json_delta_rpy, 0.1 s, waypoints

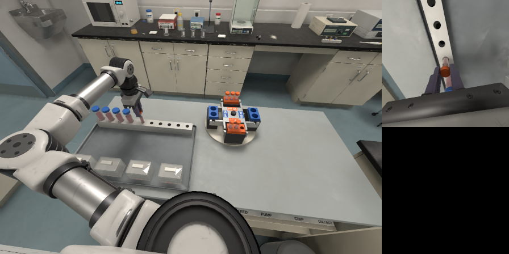R 719 306 121, 1 0 -100, -100 1 -1, 20. Base. Head 6 50. Camera 246 8 611, 64 7 -77, 11 -99 0

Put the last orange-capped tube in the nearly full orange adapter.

{"arm": {"position": {"x": 0.0, "y": 0.0, "z": 15.0}, "rotation": {"roll": -0.5, "pitch": 0.4, "yaw": 0.5}, "grip": 0.00}, "base": {"forward": 0.0, "left": -0.8, "turn_left": 0.0}, "head": {"pan": -0.2, "tilt": -0.3}}
